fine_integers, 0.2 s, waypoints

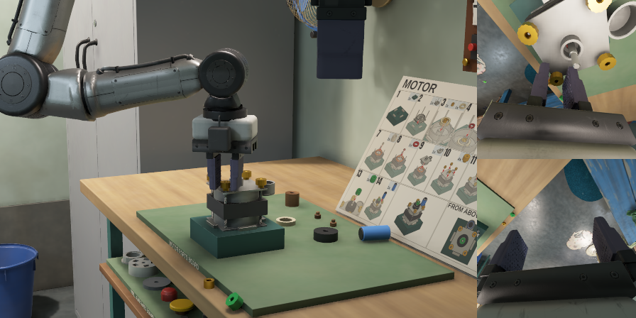R 419 -300 361, 0 0 -100, 0 -100 0, 94. L 258 154 130, 1 0 -100, 99 -11 1, 23. Base. Camera 400 -1014 418, -10 97 -21, 99 10 0
41946,-29997,36076,-31415,7,-8,9400,25845,15413,13046,23368,20867,78,2278,0,0,0

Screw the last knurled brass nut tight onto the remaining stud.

41948,-29997,36072,-31415,8,-10,9400,25849,15365,13029,23440,20794,80,878,0,3,0
